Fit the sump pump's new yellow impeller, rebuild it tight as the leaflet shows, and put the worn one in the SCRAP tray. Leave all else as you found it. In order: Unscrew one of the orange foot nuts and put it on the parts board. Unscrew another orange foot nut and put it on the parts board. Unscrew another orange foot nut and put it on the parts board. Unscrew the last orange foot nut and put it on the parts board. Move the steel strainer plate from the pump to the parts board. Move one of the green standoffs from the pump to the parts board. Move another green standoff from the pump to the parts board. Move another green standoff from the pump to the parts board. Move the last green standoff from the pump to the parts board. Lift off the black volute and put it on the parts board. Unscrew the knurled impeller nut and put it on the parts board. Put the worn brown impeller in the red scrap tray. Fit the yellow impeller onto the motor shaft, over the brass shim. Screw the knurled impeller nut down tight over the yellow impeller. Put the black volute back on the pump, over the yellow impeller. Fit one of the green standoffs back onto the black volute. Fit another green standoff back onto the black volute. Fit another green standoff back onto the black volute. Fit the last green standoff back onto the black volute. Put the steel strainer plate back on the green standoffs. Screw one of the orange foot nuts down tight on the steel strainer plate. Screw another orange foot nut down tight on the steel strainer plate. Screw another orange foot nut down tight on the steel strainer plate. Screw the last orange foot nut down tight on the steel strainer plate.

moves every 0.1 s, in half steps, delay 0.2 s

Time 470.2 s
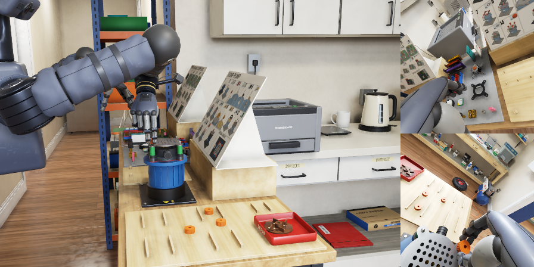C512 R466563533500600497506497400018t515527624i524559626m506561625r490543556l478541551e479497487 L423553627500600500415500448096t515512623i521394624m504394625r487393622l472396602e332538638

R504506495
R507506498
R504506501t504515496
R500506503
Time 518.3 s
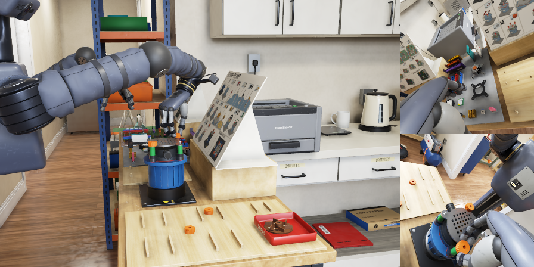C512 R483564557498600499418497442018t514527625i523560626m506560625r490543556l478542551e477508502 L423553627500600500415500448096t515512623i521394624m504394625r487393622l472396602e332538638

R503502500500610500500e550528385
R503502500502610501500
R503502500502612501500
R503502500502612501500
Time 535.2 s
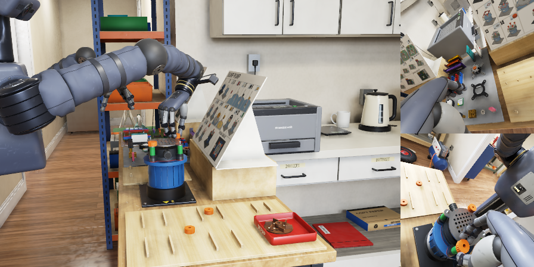C512 R483564558498600497428497430020t515527625i524563625m506562625r490540566l478539559e474507506 L423553627500600500415500448096t515512623i521394624m504394625r487393622l472396602e332537638

R500500497500612500500t502510498i499494499m500496499r500500497l501500497e558524389
R497500497500614500500t503511497m500495498r500500497l500500498e552528376
R498500499502614501500i498494498l500500498
R500500497503612500500t503513496r500500497l500501498
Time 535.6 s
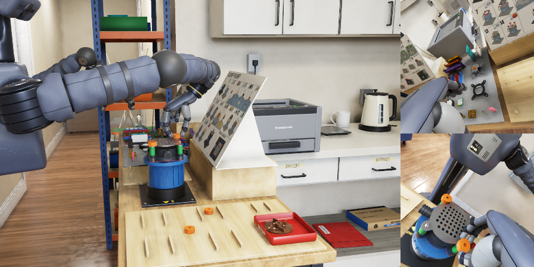C512 R483564558497600500400497506019t514529624i524563625m506563625r490540562l479539556e486513483 L423553627500600500415500448096t515512623i521394624m504394625r487393622l472396602e332537638

R498500499501610498500t503512497l500501498e505466389
R496500499503606500500r500501497l500501498
R496500499503598500500e480432434
R497500500503586500500
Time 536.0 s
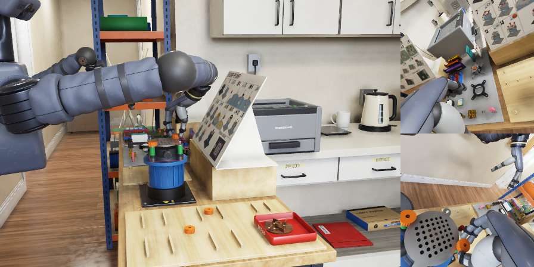C512 R483565557498600502439497579018t515530624i524564625m506563625r490540559l479541553e488508460 L423553627500600500415500448096t515512623i521394624m504394625r487393622l472396602e332537638

R497500500500574500500r500501499l500501499e460402495
R496500502500568500500
R496500502501562498500
R497498500501550498500m500496499r499501499
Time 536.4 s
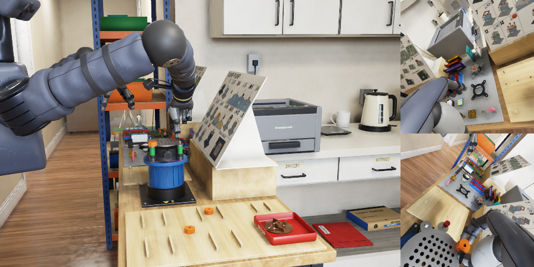C512 R483565557499600504497496600019t514529624i523563625m506562624r490542557l478541551e479487458 L423553627500600500415500448096t515512623i521394624m504394625r487393622l472396602e332537638

R498500499498540499500e431422554
R498500499498536499500e454456539
R498500499498536499500e474476525
R498500499498536499500t505513497i500495499e490492515
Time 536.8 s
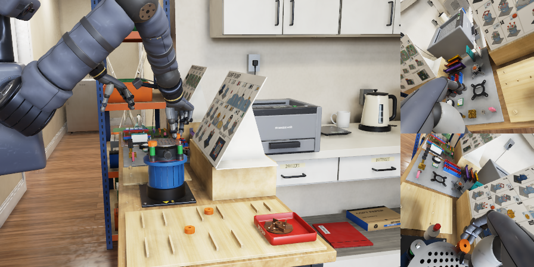C512 R483565557501600504533496594019t513529624i523563625m506563625r490543556l478542551e466471468 L423553627500600500415500448096t515512623i521394624m504394625r487393622l472396602e332538638

R497500500500538497500e505506507
R499500502500560497500e501506524
R499500502498588499500
R499500504498602499500e499516570
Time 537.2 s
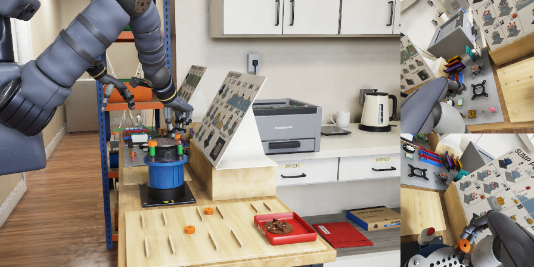C512 R483565557502600504560496580018t514530624i524563625m506563625r489543556l478542551e465471471 L423553627500600500415500448096t515512623i521394624m504394625r487393622l472396602e332537638

R499500504497610497500e531554568
R500500503498612499500e544582572
R500500503498612499500e540594576
R500500503498614499500
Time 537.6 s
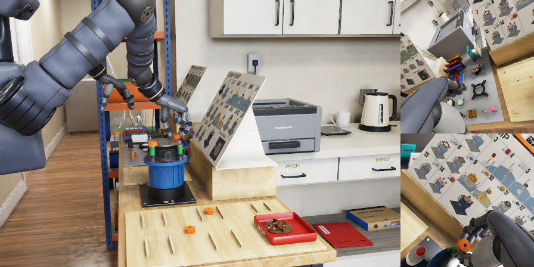C512 R483564557504600501599496514018t514530624i524563625m506563625r489543556l478542551e470480485 L423553627500600500415500448096t515512623i521394624m504394625r487393622l472396602e332537638

R500502503497614500500
R502500501497612500500e472532576
R502500501497612500500
R502500501498594499500t504511497i498493498m499494498e495550546
